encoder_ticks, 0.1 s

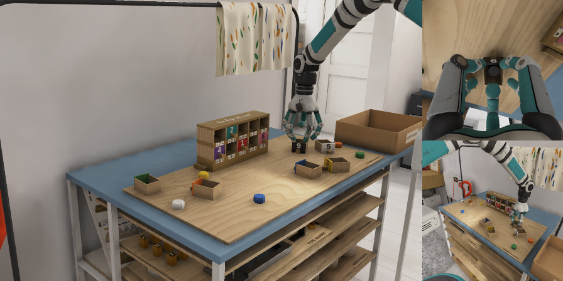R joints 33 53 79 2 50 7, 584 -334 67, -2 5 -100, 75 -66 -5, 48, tips 0 -35 147, 33 -11 147, 24 33 146, 13 -17 93, -39 -12 146. Torso joints 655. Base. Camera 83 1043 487, 51 -80 -30, -84 -54 1
2426,2651,2950,2075,2618,2127,48,0,-35,147,33,-11,147,24,33,146,13,-17,93,-39,-12,146,655,0,0,2048

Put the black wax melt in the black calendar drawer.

2425,2617,2982,2044,2657,2172,48,0,-35,146,33,-11,146,24,33,146,13,-17,93,-39,-12,147,655,0,0,2048
